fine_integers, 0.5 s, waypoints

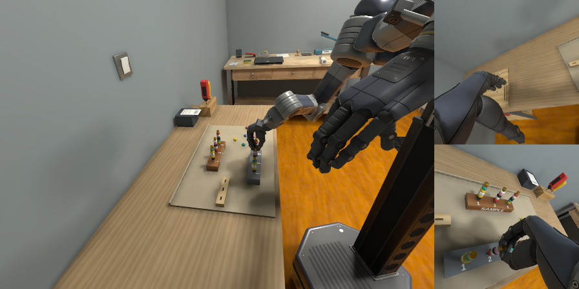R 445 -212 921, 0 0 -100, 50 -87 0, 2, tips 14 37 124, 25 56 126, 6 51 125, -10 42 56, -22 41 51. L 443 230 1207, 0 0 -100, -100 0 0, 96, tips 15 12 123, 21 -106 124, 4 -106 125, -13 -107 122, -28 -104 102. Base. Camera 669 457 1402, -9 -83 -55, -98 15 -8
44456,-21250,92058,-30362,-8053,13,197,1355,3698,12360,2452,5649,12576,647,5140,12454,-1044,4240,5621,-2185,4131,5090,44268,22975,120652,22210,-22216,-43,9600,1506,1198,12309,2109,-10566,12423,401,-10619,12530,-1253,-10690,12154,-2813,-10437,10222,0,0,0

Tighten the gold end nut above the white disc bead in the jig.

44462,-21244,92084,-30351,-8086,13,868,1394,3309,12399,2456,6088,12545,648,5553,12477,-1073,4263,5593,-2160,4173,5092,44270,22980,120656,22205,-22210,-55,9600,1506,1198,12309,2109,-10565,12424,401,-10619,12530,-1253,-10691,12154,-2813,-10437,10222,0,2,2
